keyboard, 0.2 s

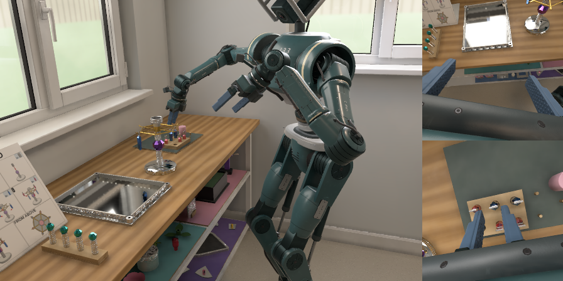R -211 536 1821, -32 94 14, 42 1 91, 27. L 39 305 1170, -69 68 23, 53 27 80, 110. Base. Camera 660, -1 33 94, 100 3 0

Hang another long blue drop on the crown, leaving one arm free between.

R> a2 f9 w2
